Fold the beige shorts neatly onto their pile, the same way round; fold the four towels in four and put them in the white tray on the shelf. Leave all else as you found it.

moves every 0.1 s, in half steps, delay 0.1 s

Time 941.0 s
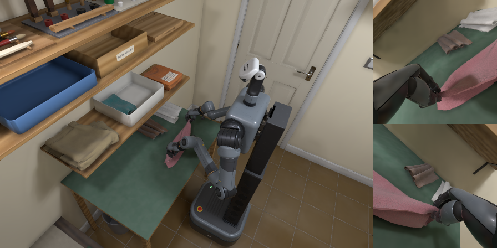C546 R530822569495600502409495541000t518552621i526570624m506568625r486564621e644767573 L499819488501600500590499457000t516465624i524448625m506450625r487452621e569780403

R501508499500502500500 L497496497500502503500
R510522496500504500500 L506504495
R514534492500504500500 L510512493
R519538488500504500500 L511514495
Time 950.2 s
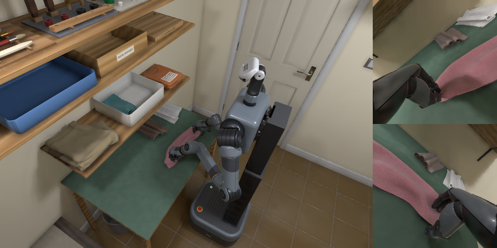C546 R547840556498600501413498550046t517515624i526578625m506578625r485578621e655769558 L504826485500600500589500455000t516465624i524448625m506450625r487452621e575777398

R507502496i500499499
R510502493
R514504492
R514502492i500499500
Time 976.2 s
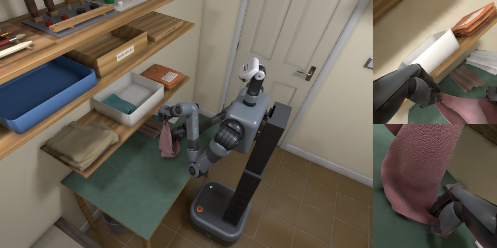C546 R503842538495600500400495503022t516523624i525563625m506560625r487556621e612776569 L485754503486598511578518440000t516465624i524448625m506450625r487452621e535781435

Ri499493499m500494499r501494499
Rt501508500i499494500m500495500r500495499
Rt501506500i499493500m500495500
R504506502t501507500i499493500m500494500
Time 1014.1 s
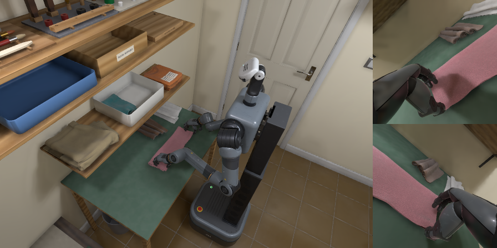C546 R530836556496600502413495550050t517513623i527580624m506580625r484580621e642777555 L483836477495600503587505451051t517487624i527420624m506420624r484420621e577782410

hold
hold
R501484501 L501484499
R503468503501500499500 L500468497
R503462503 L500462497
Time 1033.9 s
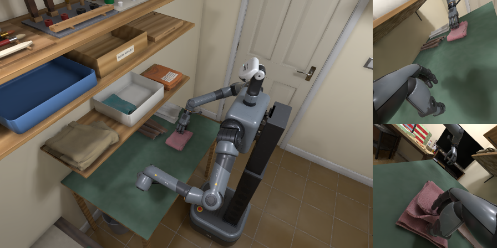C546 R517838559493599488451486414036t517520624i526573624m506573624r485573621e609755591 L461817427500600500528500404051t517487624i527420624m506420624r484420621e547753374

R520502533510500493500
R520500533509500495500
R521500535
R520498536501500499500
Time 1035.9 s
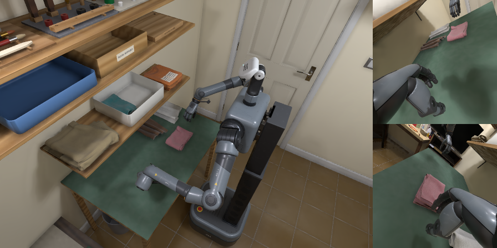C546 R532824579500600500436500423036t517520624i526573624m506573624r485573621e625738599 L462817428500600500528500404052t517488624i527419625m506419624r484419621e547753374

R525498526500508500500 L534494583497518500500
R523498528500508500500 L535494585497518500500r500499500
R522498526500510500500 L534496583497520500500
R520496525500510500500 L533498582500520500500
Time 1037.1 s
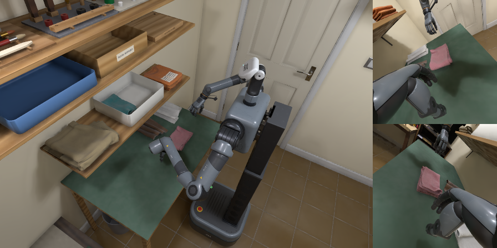C546 R545823594500600500422500437036t517520624i526573624m506573624r485573621e636729599 L483815482500600495485495401061t517492624i527415625m506414624r484414621e531762389

R515500516500510500500 L535500582500518500500
R515500513500508500500 L535500582499516501500
R514500512500508500500 L534500583499514501500e480524563
R511498512500506500500 L534502583499512501500
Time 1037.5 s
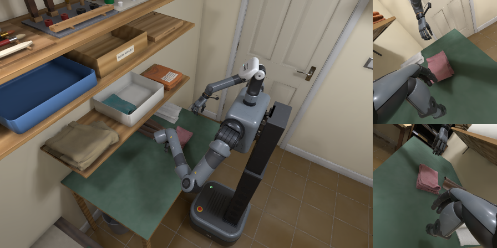C546 R548823597500600500418500443036t517520624i526573624m506573624r485573621e639726599 L490815500498600494473494404061t517492624i527415625m506414624r484414621e525766401

R511500512500506500500e504484502 L535506585499510501500
R511500512500508500500 L535508585499510501500
R511500509500508500500 L535508585500510500500
R511500509500508500500 L537510583500510500500
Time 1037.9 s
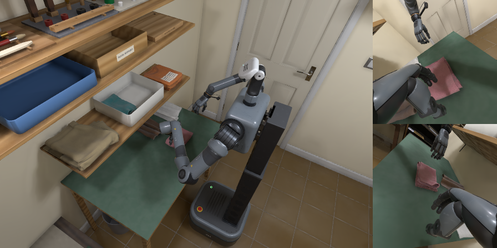C546 R550823600500600500415500448036t517520624i526573624m506573624r485573621e640723599 L498817518498600493465492407061t517492624i527415625m506414624r484414621e520770416

R511500509500508500500 L538512582499510501500
R511500509500506500500 L538514582499510501500
R508500509500506500500 L537516580499510501500
R507500507500508500500 L537520578500510503500
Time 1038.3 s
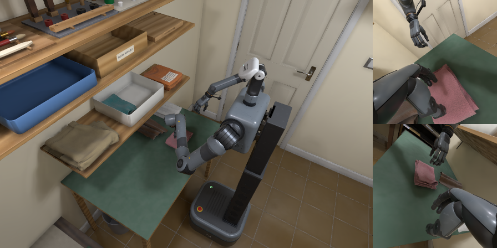C546 R553823602500600500412500452036t517520624i526573624m506573624r485573621e641721599 L506820536497600491458491410061t517492624i527415625m506414624r484414621e518772432

R505500506500508500500 L537522575500510503500
R505500506500506500500 L537524572500508500500
R504500504 L539534571499506501500e502482569
R503500503 L537548566499504501500e506482568
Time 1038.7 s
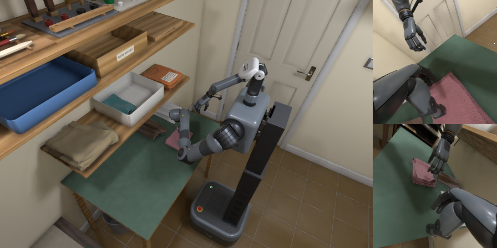C546 R554823603500600500410500457036t517520624i526573624m506573624r485573621e642720599 L514825552496599490452489413061t517492624i527415625m506414624r484414621e519770449

R501500504 L527564546e518492554
R501500504 L515572525
R501498501 L505548509501500501500
hold
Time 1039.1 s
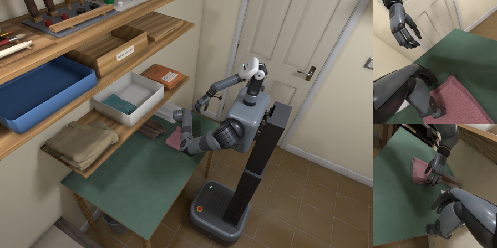C546 R554823604500600500410500457036t517520624i526573624m506573624r485573621e642720599 L519839561495599489451488414061t517492624i527415625m506414624r484414621e522768461

hold
L500500497
L499502499
L497506494
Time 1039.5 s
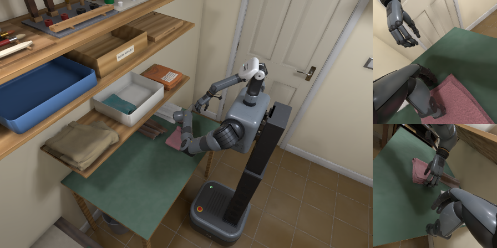C546 R554823604500600500410500457036t517520624i526573624m506573624r485573621e642720599 L519839561494599489451488414061t517492624i527415625m506414624r484414621e523768462

L496508493
L496506493
hold
R500500500
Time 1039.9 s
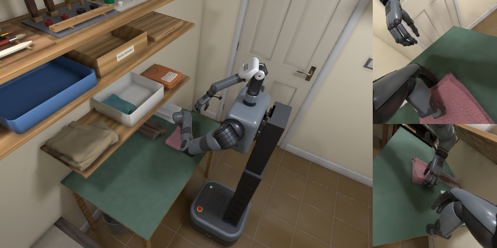C546 R554823604500600500410500457036t517520624i526573624m506573624r485573621e642720599 L518840560494599489451488414060t517491624i527415625m506414624r484414621e523769461

hold
Lt500501500
L500502500
L500504500
L500506500
L500506497
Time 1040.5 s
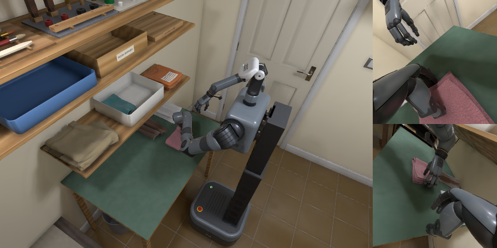C546 R554823604500600500410500457036t517520624i526573624m506573624r485573621e642720599 L518841560494599489451488414061t517492624i527415625m506414624r484414621e523769461

L500506497
L499506499
hold
L499504499t500502499
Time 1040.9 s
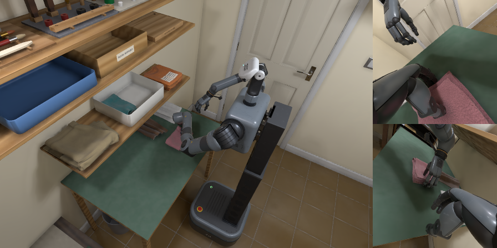C546 R554823604500600500410500457036t517520624i526573624m506573624r485573621e642720599 L518841560494599489451488414061t517492624i527415625m506414624r484414621e523769462

hold
Lt500502500
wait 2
Lt500495500i499505500m500505500r500505500
L500506497
Lt500495500i499505500m500505500r500505500
Lt500494500i500505500m500505500r500505500
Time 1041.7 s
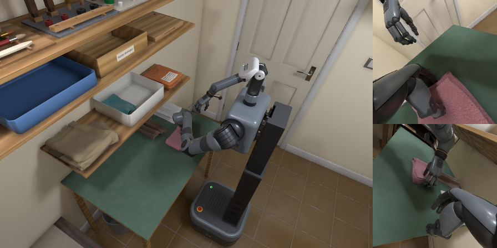C546 R554823604500600500410500457036t517520624i526573624m506573624r485573621e642720599 L518842560494599489451488414056t517491623i527418625m506418624r484418621e523769462

Lm500505500r500505500
L500506500i500505500m500505500r500505500
Lt500499500i500505500m500505500r500505500
Lm500505500r500505500
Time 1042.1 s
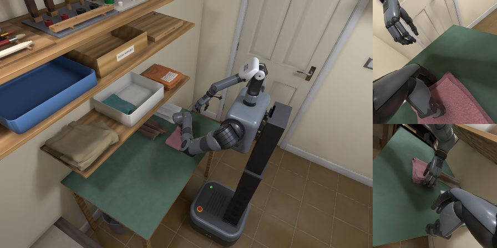C546 R554823604500600500410500457036t517520624i526573624m506573624r485573621e642720599 L518842560494599489451487414051t516490623i526422625m506424624r485424621e523769462

Li500505500m500505500r500505500
Li500505500m500505500r500505500
Lm500505500r500505500
Li500505500m500505500r500505500
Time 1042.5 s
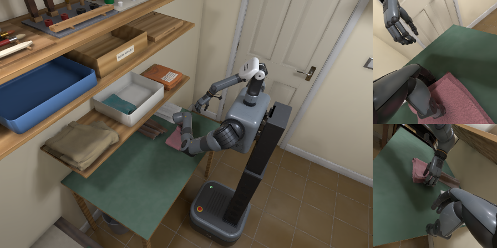C546 R554823604500600500410500457036t517520624i526573624m506573624r485573621e642720599 L518842560494599489451487414045t516491623i526429625m506430624r485430621e523769462

L499506499i500505500m500505500r500505500
Li500505500m500505500r500505500
Li500505500m500505500r500505500
Li500505500m500505500r500505500
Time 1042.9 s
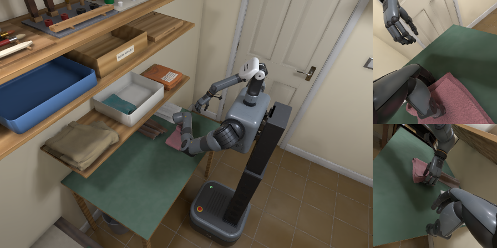C546 R554823604500600500410500457036t517520624i526573624m506573624r485573621e642720599 L518842560494599489451487414040t516491623i525434625m506436625r486436621e523769462

Li500505500m500505500r500505500
Li500505500m500505500r500505500
Li500505500m500505500r500506500
Li499505500m500505500r500506500
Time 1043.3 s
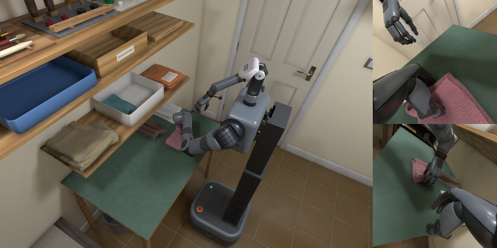C546 R554823604500600500410500457036t517520624i526573624m506573624r485573621e642720599 L518842560494599489451487414034t516491623i525440625m506442625r486441621e523769462

Li499506500m500505500r501506500
Li499506500m500505500r501506500
Li499507500m500506500r501506500
Li499507499m500506500
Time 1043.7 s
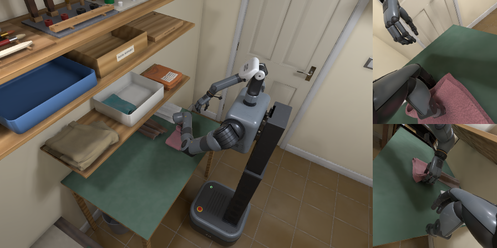C546 R554823604500600500410500457036t517520624i526573624m506573624r485573621e642720599 L518842560494599489451487414029t516491623i524445625m506447625r487448622e523769462

Lt501487500i500505498m500503499r500503499
Lt502473497i499512495m500506496
Lt503460492i499518492m500509494
Lt504457489i499518491m500511495
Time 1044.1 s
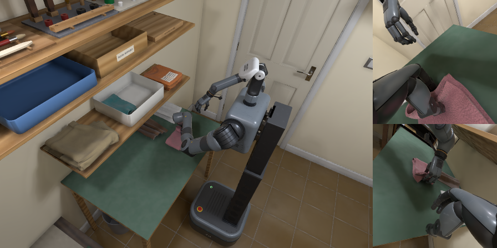C546 R554823604500600500410500457036t517520624i526573624m506573624r485573621e642720599 L518842560494599489451487414015t517485623i523456623m506452624r487452621e523769462

Lt503461488m500510496
Lt503461488
L503506503
Lt504461487
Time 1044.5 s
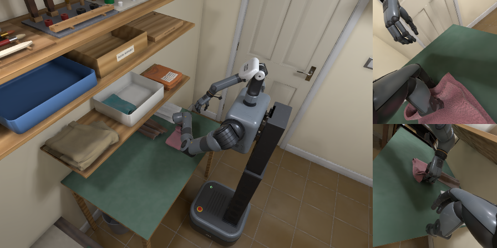C546 R554823604500600500410500457036t517520624i526573624m506573624r485573621e642720599 L517842559493599489452487414008t517480623i523456623m506455623r487452621e523769462

L504506504t504461487
hold
L504504502
Lt504461486
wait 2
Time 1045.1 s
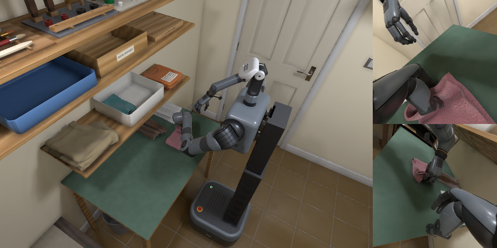C546 R554823604500600500410500457036t517520624i526573624m506573624r485573621e642720599 L518841559493599489451487414007t517479624i523455623m506455624r487452621e523769461

hold
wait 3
L500490497
L499480496504500499500
L497476494506500497500
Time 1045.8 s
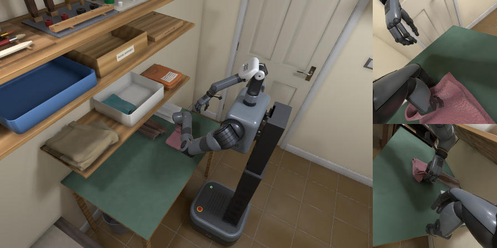C546 R554823604500600500410500457036t517520624i526573624m506573624r485573621e642720599 L517840559494599489451488414007t517478624i523455623m506454624r487452621e523769461

L499472493
L497470491503502497500
L496470493
L495470491501500499500
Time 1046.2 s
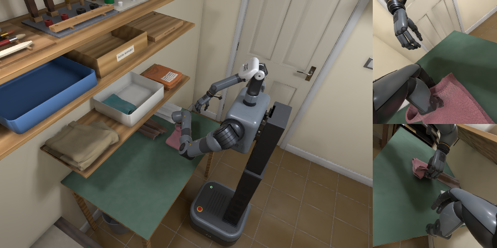C546 R554823604500600500410500457036t517520624i526573624m506573624r485573621e642720599 L517834558495600493451491414007t517478624i523454623m506454624r487452621e521769457

L496472493501500499500
L497484497
hold
hold
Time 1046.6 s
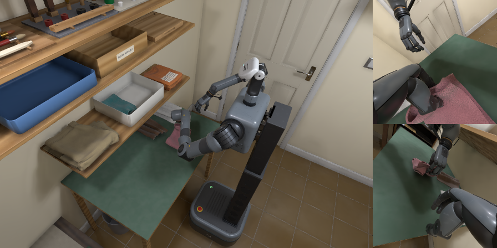C546 R554823604500600500410500457036t517520624i526573624m506573624r485573621e642720599 L516830557496600493451492413007t517477624i523454623m506454624r487452621e519769454

L501500499
hold
hold
hold
L493478493501498499500
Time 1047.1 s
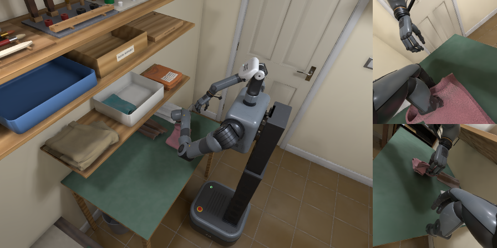C546 R554823604500600500410500457036t517520624i526573624m506573624r485573621e642720599 L516830557496600493451492413007t517477624i523454623m506454624r487452621e519769454

L489456485504498499500
L487448480506498497500
L485448478504498496500
L487450480504496496500
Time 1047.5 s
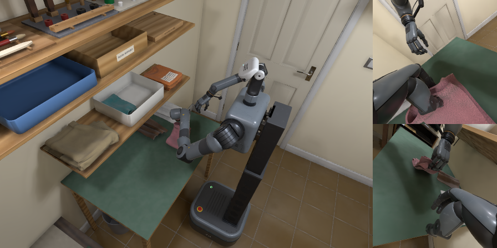C546 R554823604500600500410500457036t517520624i526573624m506573624r485573621e642720599 L515822554497600496452495413007t517477624i523454623m506454624r487452621e517769449

L487450480506496497500
L487450480506496497500
L487450480504494496500
L485450478504492496500
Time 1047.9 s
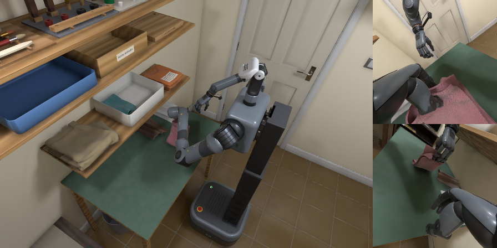C546 R554823604500600500410500457036t517520624i526573624m506573624r485573621e642720599 L512811550499600500454500411007t517477623i523454624m506454624r487452621e515768443

L487450477507488496500
L487450477509488497500
L488452476507488496500
L488452476507488496500
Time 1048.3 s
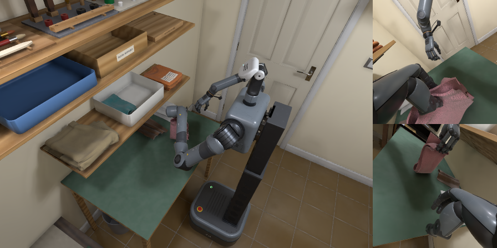C546 R554823604500600500410500457036t517520624i526573624m506573624r485573621e642720599 L509801545502600506461506408007t516477623i523453624m506453624r487452621e514768436

L487452474507488496500t504463487
L487452474506488497500
L489456477506488497500
L493472484504492499500
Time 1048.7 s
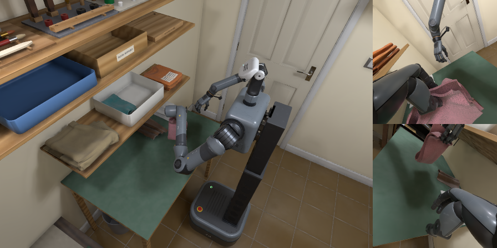C546 R554823604500600500410500457036t517520624i526573624m506573624r485573621e642720599 L506790540503599511470512405007t516476623i523453624m506452625r487452621e515768429

hold
L500500500
hold
hold
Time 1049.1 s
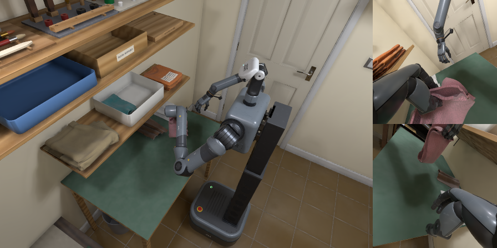C546 R554823604500600500410500457036t517520624i526573624m506573624r485573621e642720599 L505786538504599513474514405007t515475623i524452624m506452625r487452621e515768427

hold
hold
hold
hold
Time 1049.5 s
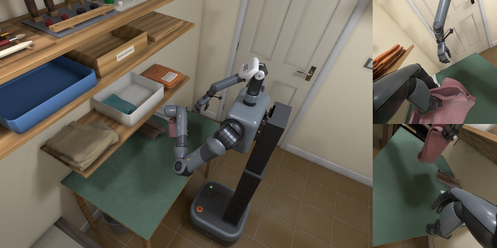C546 R554823604500600500410500457036t517520624i526573624m506573624r485573621e642720599 L505786538504599513474514405007t515475623i524452624m506452625r487452621e515768427

hold
hold
hold
hold
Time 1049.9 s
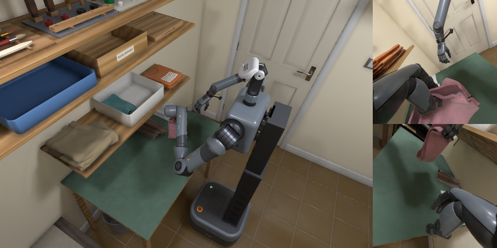C546 R554823604500600500410500457036t517520624i526573624m506573624r485573621e642720599 L505786538504599513474514405007t515475623i524452624m506452625r487452621e515768427

hold
hold
hold
hold
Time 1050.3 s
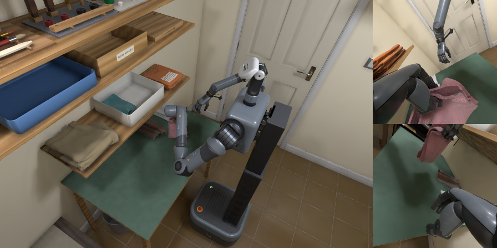C546 R554823604500600500410500457036t517520624i526573624m506573624r485573621e642720599 L505786538504599513474514405007t515475623i524452624m506452625r487452621e515768427

hold
hold
hold
hold
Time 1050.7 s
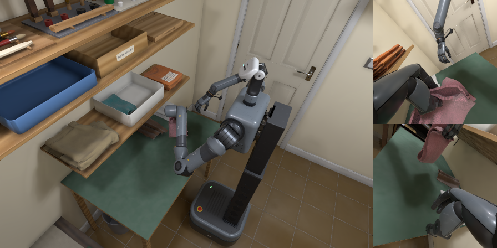C546 R554823604500600500410500457036t517520624i526573624m506573624r485573621e642720599 L505786538504599513474514405007t515475623i524452624m506452625r487452621e515768427

hold
hold
hold
hold
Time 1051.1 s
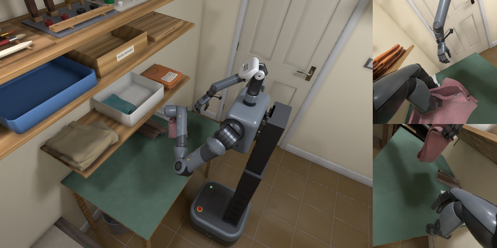C546 R554823604500600500410500457036t517520624i526573624m506573624r485573621e642720599 L505786538504599513474514405007t515475623i524452624m506452625r487452621e515768427

hold
hold
hold
hold
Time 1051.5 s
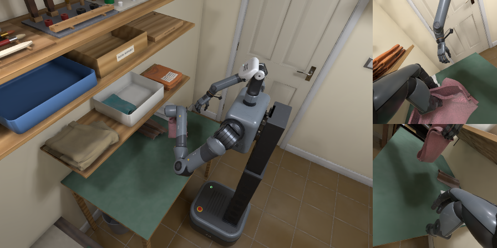C546 R554823604500600500410500457036t517520624i526573624m506573624r485573621e642720599 L505786538504599513474514405007t515475623i524452624m506452625r487452621e515768427

hold
hold
hold
hold
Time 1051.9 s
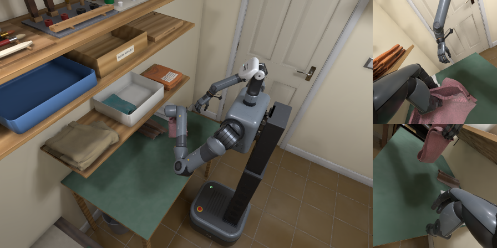C546 R554823604500600500410500457036t517520624i526573624m506573624r485573621e642720599 L505786538504599513474514405007t515475623i524452624m506452625r487452621e515768427

hold
hold
hold
hold
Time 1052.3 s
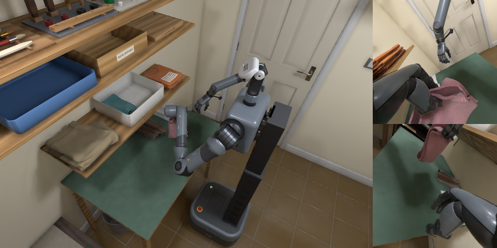C546 R554823604500600500410500457036t517520624i526573624m506573624r485573621e642720599 L505786538504599513474514405007t515475623i524452624m506452625r487452621e515768427

hold
hold
hold
hold
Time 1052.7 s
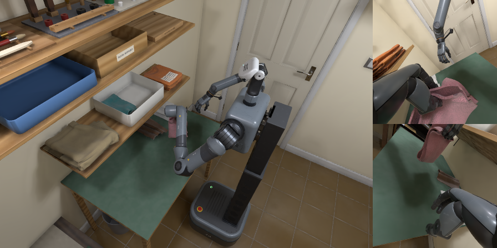C546 R554823604500600500410500457036t517520624i526573624m506573624r485573621e642720599 L505786538504599513474514405007t515475623i524452624m506452625r487452621e515768427

hold
hold
hold
hold
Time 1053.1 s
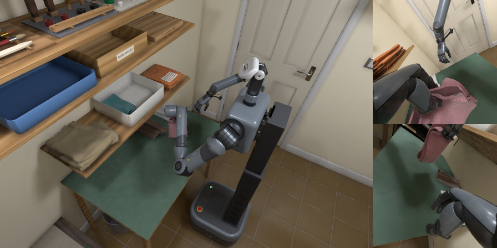C546 R554823604500600500410500457036t517520624i526573624m506573624r485573621e642720599 L505786538504599513474514405007t515475623i524452624m506452625r487452621e515768427

hold
hold
L497476497507490499500
L496452496516478499500
L497440494520474498500
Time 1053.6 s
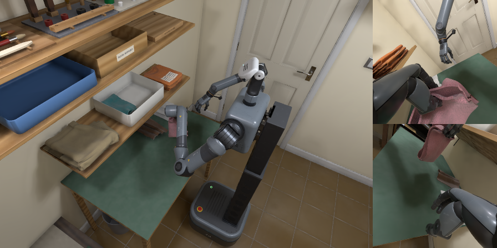C546 R554823604500600500410500457036t517520624i526573624m506573624r485573621e642720599 L505783538503598517479517404007t515475623i524452624m506452625r487452621e515769426

L496442493517474498500
L495442494517474498500
L493442496517474498500e526518495
L492442494518474499500e527518499
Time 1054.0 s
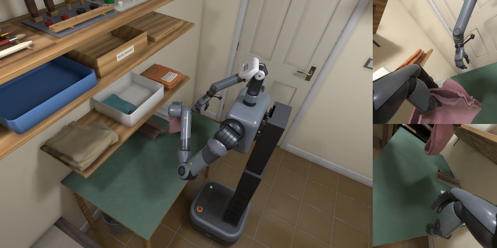C546 R554823604500600500410500457036t517520624i526573624m506573624r485573621e642720599 L504770537500595530498530405007t514475623i524452624m506451626r487452621e520771423

L492440494518476499500e524516502
L492440491518476502500
L492440491518476505500
L489438491520476506500
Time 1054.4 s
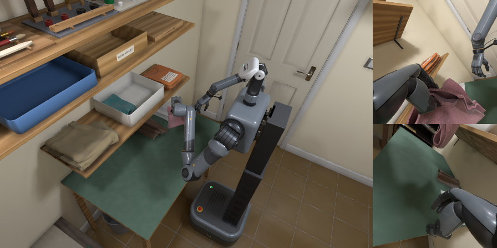C546 R554823604500600500410500457036t517520624i526573624m506573624r485573621e642720599 L501757536493590542515543411007t513474623i524452624m506450626r487452621e525775423

L488438493520476506500
L486438491518474505500
L485438490518474505500
L485436490520476506500
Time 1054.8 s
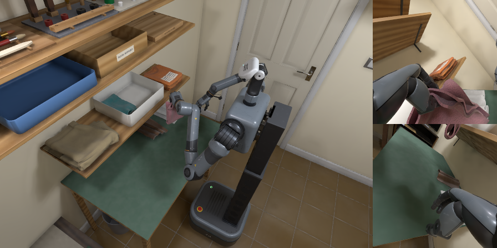C546 R554823604500600500410500457036t517520624i526573624m506573624r485573621e642720599 L498744535480583552529555422006t512474623i524452624m506449626r487452621e528777426

L485438492520476506500
L483436494517478506500
L482432495514482509500
L479428498515484510500m500514492
